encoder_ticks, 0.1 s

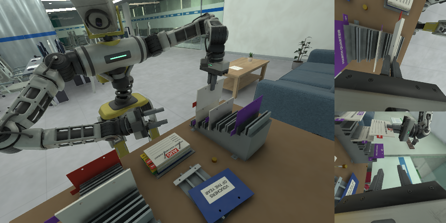R joints 51 49 -91 120 -94 -25 -138, 395 14 234, 47 87 13, -27 0 96, 39. L joints 119 62 -116 110 -75 88 -44, 393 286 255, -7 -1 -100, -100 -2 7, 4. Torso joints 464. Base. Camera 795 -216 544, -71 45 -54, 59 80 -11
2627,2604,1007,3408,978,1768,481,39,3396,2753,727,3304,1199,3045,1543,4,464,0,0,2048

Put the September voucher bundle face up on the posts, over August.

2592,2579,995,3407,916,1711,444,42,3394,2655,767,3240,1311,3097,1593,0,464,0,0,2048
